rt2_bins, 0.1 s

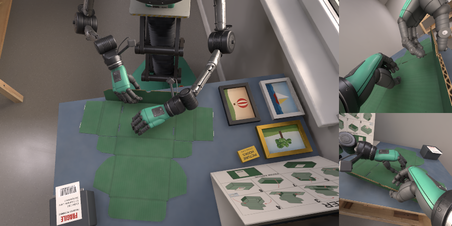R 486 -41 879, 6 50 -87, 99 6 10, 21, tips 15 28 124, 21 64 125, 4 64 126, -13 65 122, -28 66 109. L 601 -27 845, 24 -49 -84, -37 75 -54, 18, tips 15 -31 124, 21 -64 125, 4 -64 125, -12 -65 122, -28 -67 109. Base. Camera 881 112 1626, -40 -3 -92, -8 100 0

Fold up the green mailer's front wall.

0 128 128 128 128 128 128 212 128 126 128 128 126 128 128 126 128 128 126 128 128 126 128 128 128 128 128 128 128 143 128 128 128 128 128 128 128 128 128 128 128 128 128 128 128 128 128 128
